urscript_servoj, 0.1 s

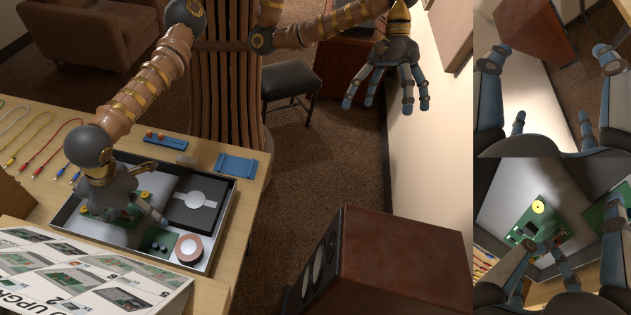R joints -35 51 72 64 -58 -87 -9, 766 -243 79, -8 -15 -99, 97 -25 -4, 0, tips 0 -7 177, 129 0 171, 0 7 178, -115 0 177. L joints -52 19 107 133 12 -108 36, 503 489 228, 58 -1 -82, 0 -100 0, 195, tips 0 110 179, 110 0 179, 0 -110 179, -110 0 179. Torso joints 504. Base. Camera 1125 76 753, -63 -1 -78, -2 100 0
servoj([-0.6156, 0.8965, 1.2568, 1.1140, -1.0047, -1.5228, -0.1533]) # right
rq_move(255) # right
set_thumb([0.000, -0.007, 0.177]) # right
set_index([0.129, 0.000, 0.171]) # right
set_middle([0.000, 0.007, 0.178]) # right
set_ring([-0.115, 0.000, 0.177]) # right
servoj([-0.9068, 0.3381, 1.8714, 2.3231, 0.2125, -1.8825, 0.6305]) # left
rq_move(0) # left
set_thumb([0.000, 0.110, 0.179]) # left
set_index([0.110, 0.000, 0.179]) # left
set_middle([0.000, -0.110, 0.179]) # left
set_ring([-0.110, 0.000, 0.179]) # left
set_torso([0.504])
set_base([0.000, 0.000, 0.0000])

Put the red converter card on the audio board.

servoj([-0.6118, 0.8912, 1.2570, 1.1020, -0.9994, -1.5120, -0.1468]) # right
set_thumb([0.000, 0.019, 0.157]) # right
set_index([0.130, 0.000, 0.171]) # right
set_middle([0.000, -0.030, 0.146]) # right
set_base([0.000, 0.000, -0.0001])
